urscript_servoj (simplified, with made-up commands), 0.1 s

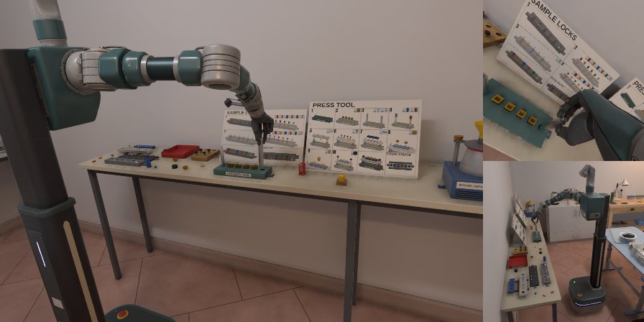R joints 78 81 -97 95 -109 37 -156, 532 -432 152, -1 0 -100, 100 0 -1, 11, tips 15 34 124, 23 60 125, 5 59 125, -10 43 56, -22 42 51. Torso joints 770. Base. Camera -545 -879 457, 85 43 -31, 42 -90 -8
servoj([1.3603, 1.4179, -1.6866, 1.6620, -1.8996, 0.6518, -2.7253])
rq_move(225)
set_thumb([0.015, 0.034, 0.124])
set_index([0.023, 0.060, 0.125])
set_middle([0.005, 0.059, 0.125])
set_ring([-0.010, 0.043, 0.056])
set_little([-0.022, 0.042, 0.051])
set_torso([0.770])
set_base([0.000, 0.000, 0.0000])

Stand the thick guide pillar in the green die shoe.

servoj([1.3719, 1.4048, -1.7347, 1.6442, -1.9165, 0.6143, -2.7075])
rq_move(254)
set_thumb([0.016, 0.054, 0.117])
set_index([0.022, 0.050, 0.121])
set_middle([0.005, 0.051, 0.121])
set_torso([0.772])
set_base([0.000, 0.000, -0.0002])
